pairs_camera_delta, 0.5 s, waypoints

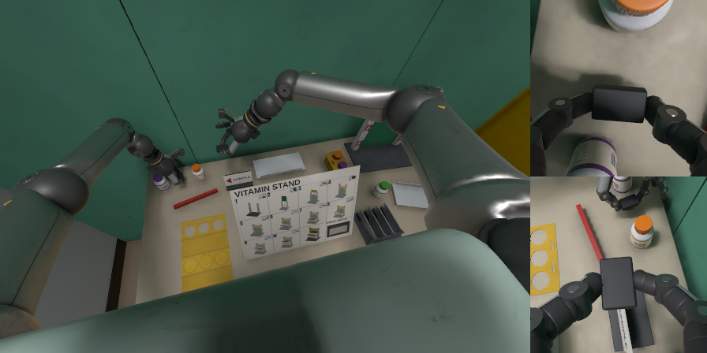R -147 -103 702, -69 45 57, -11 -84 53, 18, tips 0 -20 143, 23 89 140, 0 17 146, -23 81 144. L -373 2 867, 18 45 87, 45 75 -48, 34, tips 0 26 144, 23 -78 145, 0 -25 146, -23 -78 145. Base. Camera 785, 0 -54 -84

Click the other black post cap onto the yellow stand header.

R: position x=+0 y=+0 z=+0 grip=-15 thumb thumb_x=+0 thumb_y=+34 thumb_z=-20 index index_x=+0 index_y=+1 index_z=+0 middle middle_x=+0 middle_y=-50 middle_z=-40 ring ring_x=+0 ring_y=+0 ring_z=+0 | L: position x=+0 y=+1 z=-1 grip=-15 thumb thumb_x=+0 thumb_y=-19 thumb_z=-6 index index_x=+0 index_y=+0 index_z=+0 middle middle_x=+0 middle_y=+30 middle_z=-12 ring ring_x=+0 ring_y=+0 ring_z=+0 | base forward=+0 left=+0 turn_left=+0.0
